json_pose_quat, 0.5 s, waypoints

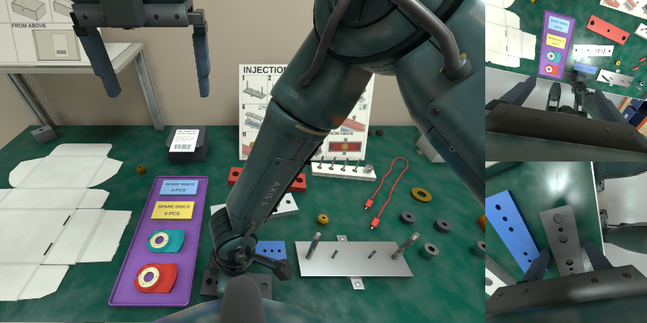R 289 12 14, 1 -1 -100, -100 7 -1, 68. L 401 111 393, 0 0 -100, 0 -100 0, 110. Base. Head 0 43. Camera 112 0 526, 73 0 -68, 0 -100 0
{"right": {"position": [0.289, 0.012, 0.014], "rotation": [0.001, 0.680, -0.733, 0.006], "gripper": 0.068}, "left": {"position": [0.401, 0.111, 0.393], "rotation": [0.001, 1.000, 0.001, 0.000], "gripper": 0.110}, "base": [0.000, 0.000, 0.000], "head": [-0.001, 0.749]}

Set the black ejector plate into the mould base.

{"right": {"position": [0.288, 0.012, 0.013], "rotation": [0.000, 0.680, -0.733, 0.008], "gripper": 0.010}, "left": {"position": [0.401, 0.111, 0.394]}}
